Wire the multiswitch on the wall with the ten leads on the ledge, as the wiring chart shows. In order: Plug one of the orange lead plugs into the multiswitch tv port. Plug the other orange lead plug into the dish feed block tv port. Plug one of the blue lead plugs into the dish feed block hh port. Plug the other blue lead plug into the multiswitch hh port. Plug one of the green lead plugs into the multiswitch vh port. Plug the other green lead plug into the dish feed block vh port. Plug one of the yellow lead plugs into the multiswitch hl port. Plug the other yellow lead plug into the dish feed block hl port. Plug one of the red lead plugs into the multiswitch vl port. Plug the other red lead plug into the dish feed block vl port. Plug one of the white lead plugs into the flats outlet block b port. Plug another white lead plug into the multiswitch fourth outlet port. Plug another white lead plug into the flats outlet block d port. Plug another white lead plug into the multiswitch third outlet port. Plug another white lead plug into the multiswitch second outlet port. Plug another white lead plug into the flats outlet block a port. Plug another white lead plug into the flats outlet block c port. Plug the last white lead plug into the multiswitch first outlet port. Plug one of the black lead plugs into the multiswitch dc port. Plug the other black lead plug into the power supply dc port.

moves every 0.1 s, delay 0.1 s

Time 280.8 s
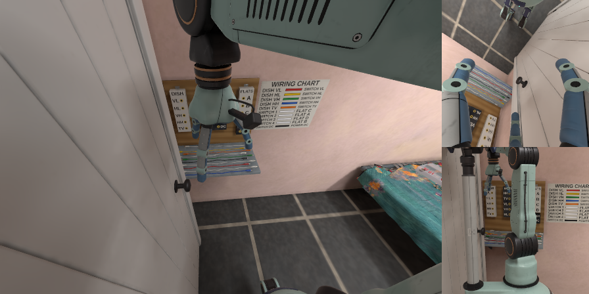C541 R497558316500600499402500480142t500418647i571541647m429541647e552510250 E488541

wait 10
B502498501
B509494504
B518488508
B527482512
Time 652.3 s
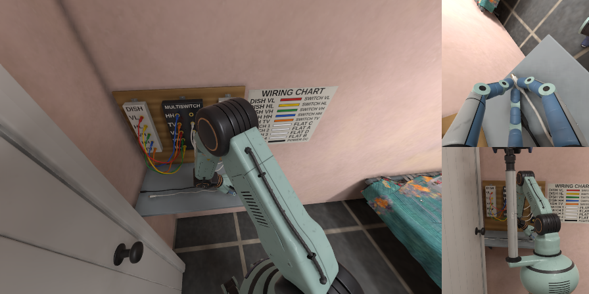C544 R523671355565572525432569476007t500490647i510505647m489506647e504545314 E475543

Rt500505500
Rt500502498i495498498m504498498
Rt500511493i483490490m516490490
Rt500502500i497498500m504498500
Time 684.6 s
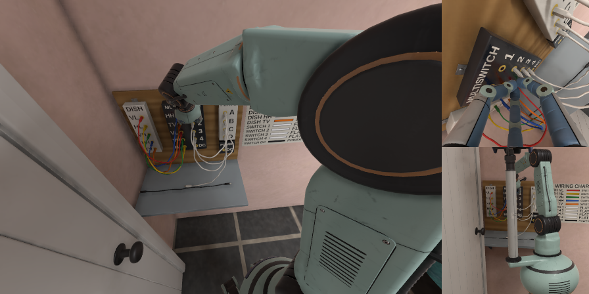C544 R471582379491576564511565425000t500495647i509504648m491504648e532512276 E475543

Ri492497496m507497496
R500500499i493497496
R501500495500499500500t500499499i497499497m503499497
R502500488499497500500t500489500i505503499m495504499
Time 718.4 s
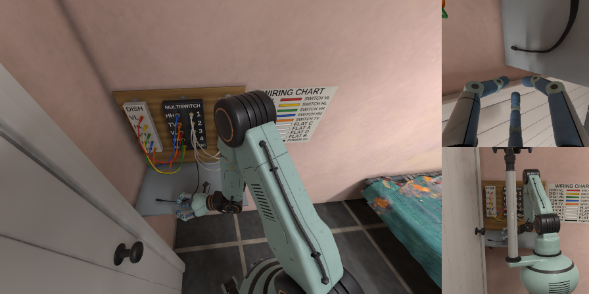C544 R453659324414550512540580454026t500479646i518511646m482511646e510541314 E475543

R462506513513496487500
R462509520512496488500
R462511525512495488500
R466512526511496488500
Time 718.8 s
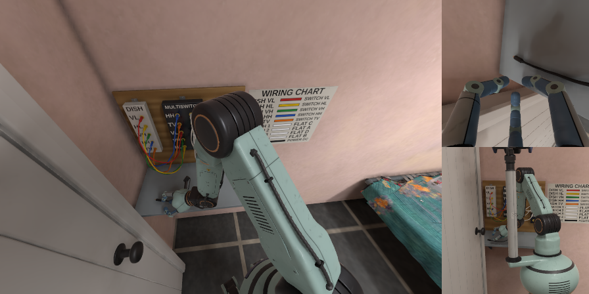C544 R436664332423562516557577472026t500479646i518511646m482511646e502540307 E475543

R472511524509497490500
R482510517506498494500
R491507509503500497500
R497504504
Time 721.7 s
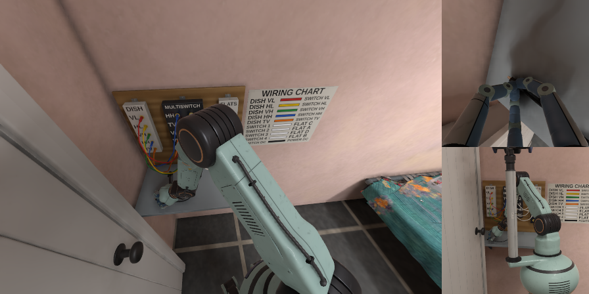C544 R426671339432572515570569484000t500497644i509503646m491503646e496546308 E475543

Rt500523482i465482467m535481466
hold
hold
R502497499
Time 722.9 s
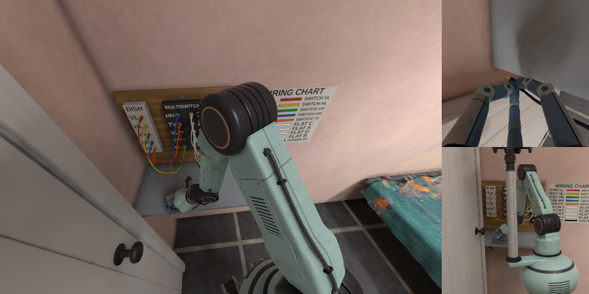C544 R449657323426567507558568454000t500498643i509502646m491503646e511531303 E475543

R532457494488507505500
R531456502489508506500
R531457508489508506500
R532459514489507506500
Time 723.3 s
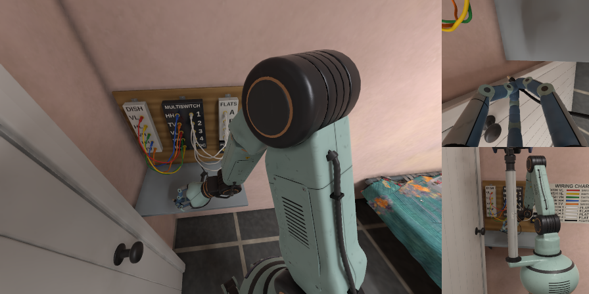C544 R462638323421561505545563437000t500498643i509502646m491503646e528519292 E475543

R535462518489507506500
R539467518489508506500
R542473515488508506500
R545481512487510507500
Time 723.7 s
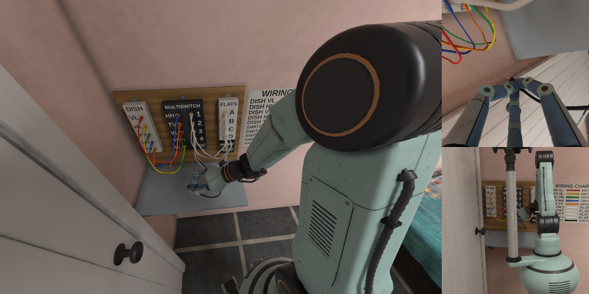C544 R479623330416554505531555422000t500498643i509502646m491503646e539514284 E475543

R546491510488511508500
R545504512489512508500
R544514516490513507500
R543523519491512505500
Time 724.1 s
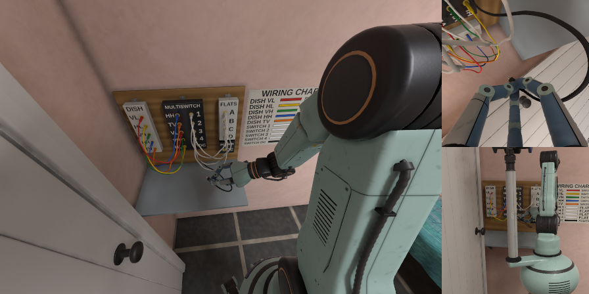C544 R499623335412545512510543410000t500498643i509502646m491503646e546516291 E475543

R541530521492512504500
R537533523494512503500
R532533527495512502500
R524531532496513501500
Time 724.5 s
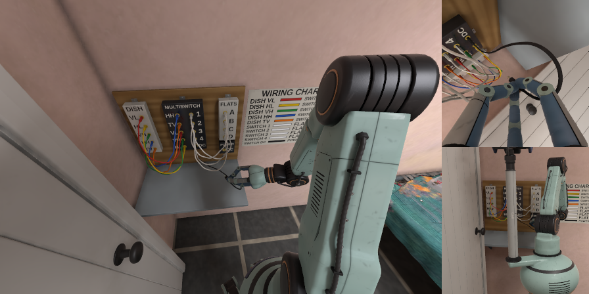C544 R515637346412542523491534406000t500498643i509502646m491503646e557527309 E475543

R515527538496513501500
R505520543497513502500
R497512547498514502500
R489504550498514502500
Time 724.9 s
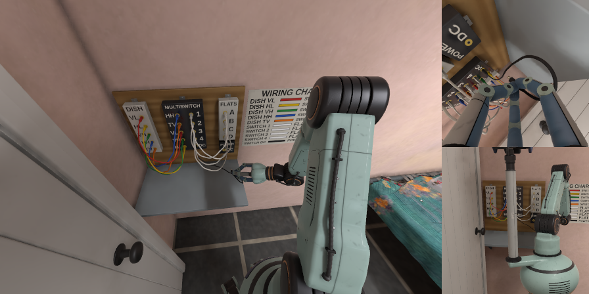C544 R519646364417541538472528408000t500498643i509502646m491503646e559536319 E475543

R484498550498513502500
R482493546499511502500
R483492538500509502500
R489494525500506501500
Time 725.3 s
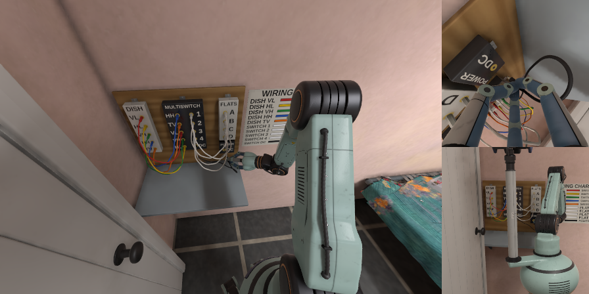C544 R512644384422539549458525413000t500498643i509502646m491503646e552538322 E475543

R494497514
R498498506
hold
hold
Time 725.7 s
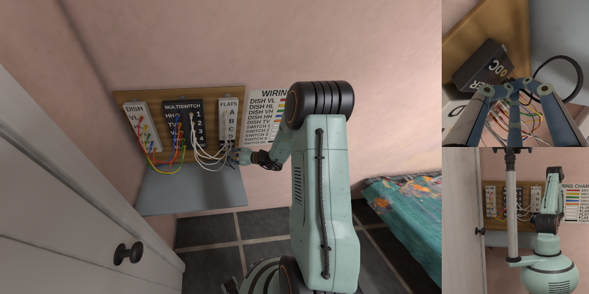C544 R511643387423539551456525414000t500498643i509502646m491503646e551538322 E475543

hold
R499500502500502501500
R498500504499503501500
R498500506
R499500506499502500500
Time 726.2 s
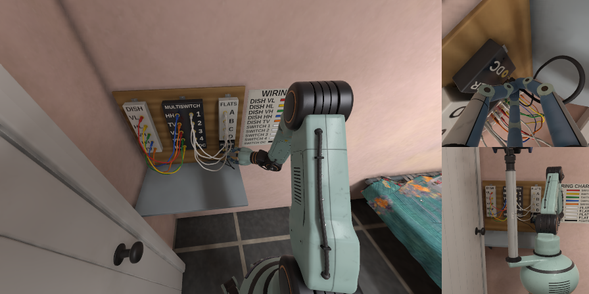C544 R510643389424539552453524415000t500498643i509502646m491503646e550539323 E475543

R499500505
R499500505
R499500504
R500500504
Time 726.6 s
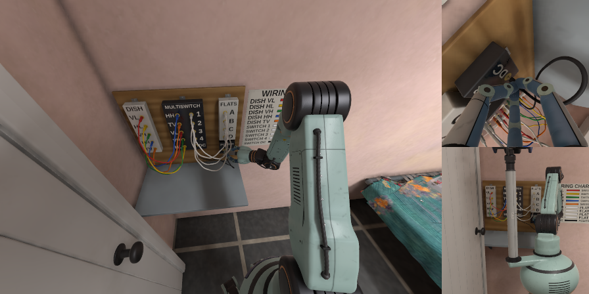C544 R510643391425539553452523415000t500498643i509503646m491503646e549539323 E475543

hold
hold
hold
R499500506501502500500
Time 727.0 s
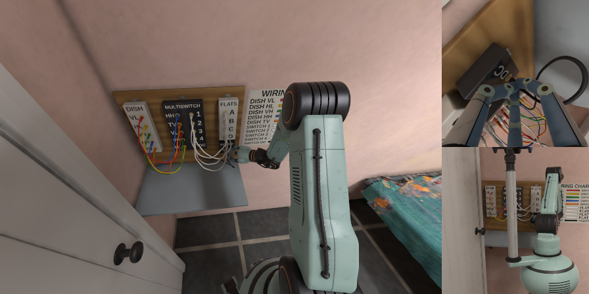C544 R510643391425539553452523415000t500499643i509503646m492503646e549539323 E475543

R499500509502503501500
R498499511502503501500
R498499512502503500500
R498500510m535480466
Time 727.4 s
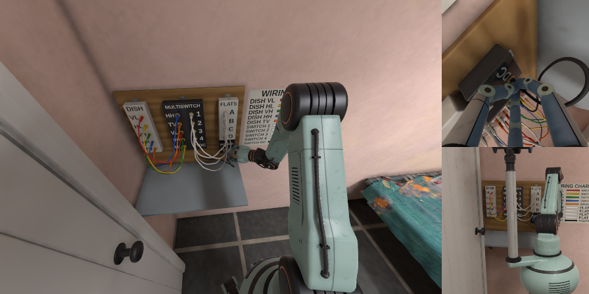C544 R510643394426538556449524417000t500500642i509504646m492505646e549540324 E475543

hold
hold
R500500502
R500500497
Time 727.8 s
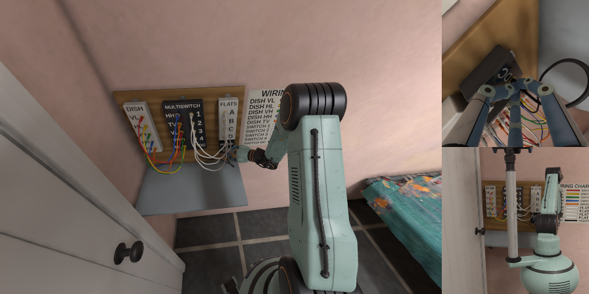C544 R510643393427538557449524418000t500500642i509504646m492504646e549540324 E475543

R500500497
hold
hold
Rt500518486i467484471m533483470
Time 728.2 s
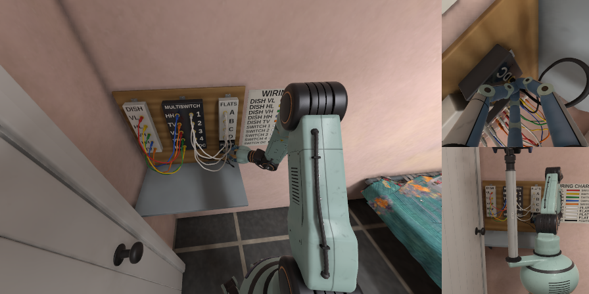C544 R510643393427537557448525418000t500499642i509503646m492503646e548539323 E475543

Rt500507495i479491485m520490485
Rt500493502i496500497m503499497
Rt500488504i502504501m497503501
Rm497504501
Ri502504501
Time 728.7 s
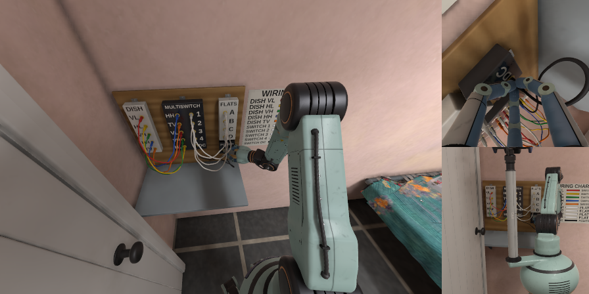C544 R510643392427537557448525418007t500489646i511504646m489504646e548539323 E475543

Ri501503501
Ri501503500
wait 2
R501500498t500498500i502503500m498501500
R502499496t500496500i504504500m497502500
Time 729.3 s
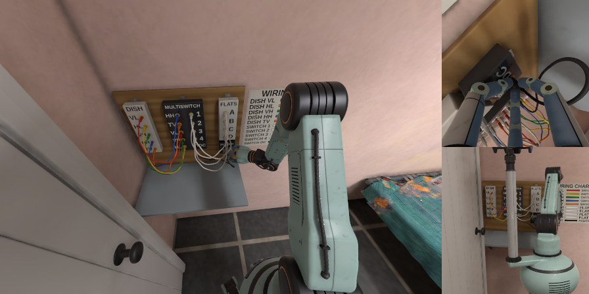C544 R510643392427537557448525418012t500486647i513507647m488507647e549539323 E475543

R504498495m497502500
R506497495t500494500i505502500m495503500
R507497496t500484500i513507500m486508500
R509497496t500480500i516508500m482510500
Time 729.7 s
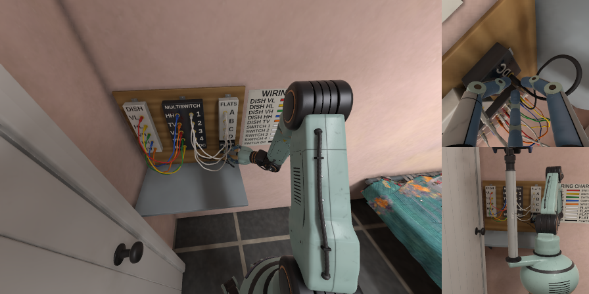C544 R512642390427537557448525418027t500478647i519511646m482510647e550538322 E475543

R516496495
R525493493501500500500i508504500
R534491488502501500500m497502500
R539490484502501500500
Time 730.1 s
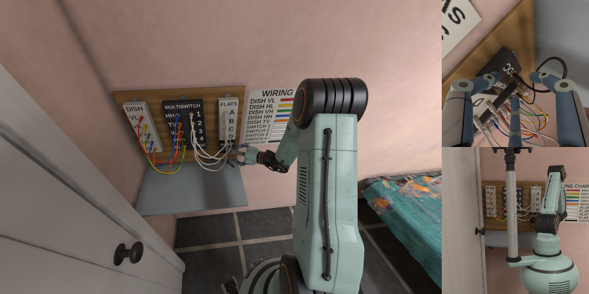C544 R523639386428537558448526419058t500462647i532518647m468518647e556535319 E475543

R540491481502500500500
R540491478503500500500
R536491478503500500500
R531492479503500500500
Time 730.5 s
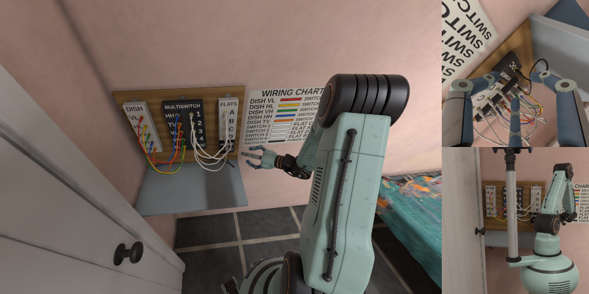C544 R540635377428534560447530420059t500462647i532519647m468518647e566532313 E475543

R522495485
R513498491501500500500
R506499497
hold
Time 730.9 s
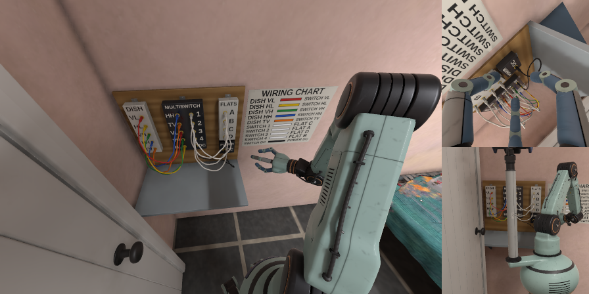C544 R547634373428533561447531421059t500462647i532519647m468518647e570531311 E475543

hold
R499500500
hold
hold
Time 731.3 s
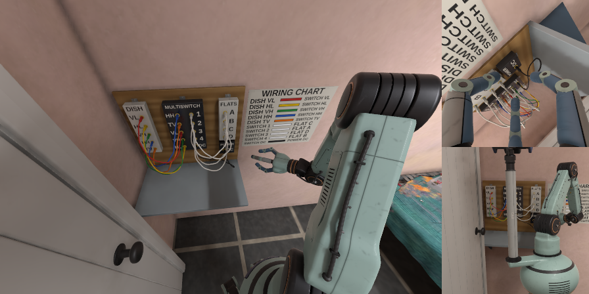C544 R547633373428533561447531421059t500462647i532519647m468518647e570531311 E475543

hold
hold
hold
hold
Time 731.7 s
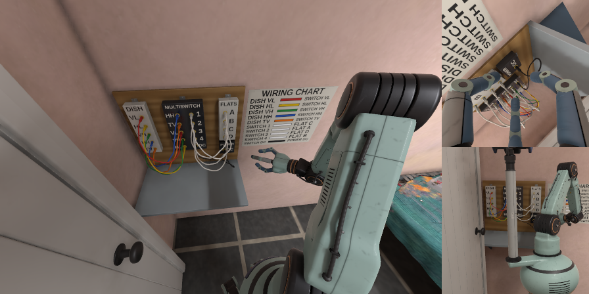C544 R547633373428533561447531421059t500462647i532519647m468518647e570531311 E475543

done
